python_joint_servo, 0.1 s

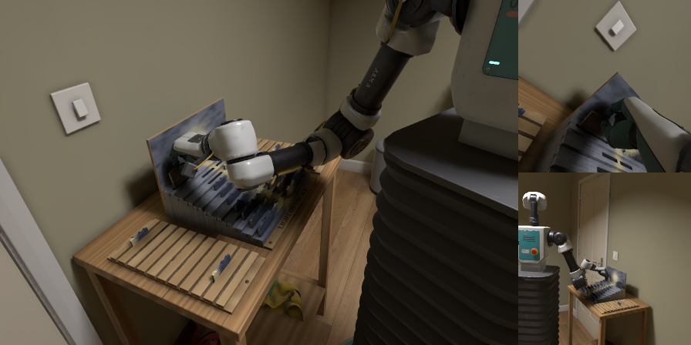R joints -6 25 106 -38 -87 70, 363 -503 971, 3 -46 -89, 34 -83 44, 0, tips 19 60 116, 21 74 127, 7 43 74, -10 40 66, -22 39 60. Torso joints 437. Base. Camera 554 158 1354, -44 -74 -52, -84 54 -6
arm.servo_j([-0.098, 0.437, 1.846, -0.659, -1.514, 1.226])
arm.gripper.move(0.000)
arm.move_thumb(0.019, 0.060, 0.116)
arm.move_index(0.021, 0.074, 0.127)
arm.move_middle(0.007, 0.043, 0.074)
arm.move_ring(-0.010, 0.040, 0.066)
arm.move_little(-0.022, 0.039, 0.060)
torso.move(0.437)
base.move(0.000, 0.000, 0.000)

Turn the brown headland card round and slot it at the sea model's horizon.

arm.servo_j([-0.098, 0.426, 1.826, -0.669, -1.496, 1.236])
arm.move_thumb(0.020, 0.064, 0.113)
arm.move_index(0.021, 0.070, 0.126)
arm.move_ring(-0.010, 0.040, 0.065)
arm.move_little(-0.021, 0.039, 0.060)
